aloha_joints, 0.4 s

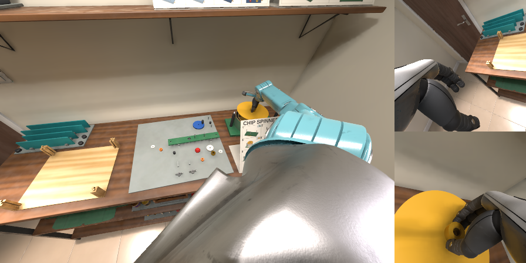R joints -11 62 25 57 35 -55 49, 254 -812 174, 3 0 -100, 17 -98 1, 27, tips 15 25 124, 23 67 125, 6 66 125. L joints 47 71 -14 122 65 -102 45, 412 401 463, 0 0 -100, -97 -26 0, 60, tips 15 -9 125, 23 -84 126, 7 -85 126. Torso joints 497. Base. Head -49 48. Camera 74 -60 703, 45 -51 -74, -75 -66 0
[0.827, 1.237, -0.243, 2.121, 1.128, -1.778, 0.790, 0.63, 0.015, -0.009, 0.125, 0.023, -0.084, 0.126, 0.007, -0.085, 0.126, -0.199, 1.078, 0.439, 0.988, 0.612, -0.957, 0.861, 0.28, 0.015, 0.025, 0.124, 0.023, 0.067, 0.125, 0.006, 0.066, 0.125, 0.497, 0.000, 0.000, 0.000, -0.847, 0.831]

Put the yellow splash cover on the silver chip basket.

[0.826, 1.238, -0.243, 2.121, 1.128, -1.778, 0.789, 0.63, 0.015, -0.009, 0.125, 0.023, -0.083, 0.125, 0.007, -0.085, 0.126, -0.133, 1.053, 0.379, 0.918, 0.590, -0.902, 0.849, 0.12, 0.016, 0.044, 0.119, 0.022, 0.057, 0.123, 0.006, 0.057, 0.122, 0.497, 0.000, 0.000, 0.000, -0.847, 0.831]
